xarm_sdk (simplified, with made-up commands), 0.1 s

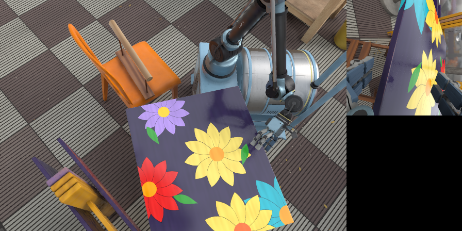R 120 552 782, 50 65 -58, 64 18 75, 120. Camera 583 921 1950, -4 -40 -91, -100 -2 5
arm.set_servo_cartesian([120.3, 552.5, 782.1, 127.8, -19.1, 128.3])
arm.set_gripper_position(850)

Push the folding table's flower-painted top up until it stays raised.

arm.set_servo_cartesian([147.1, 560.2, 774.8, 127.8, -19.1, 128.3])
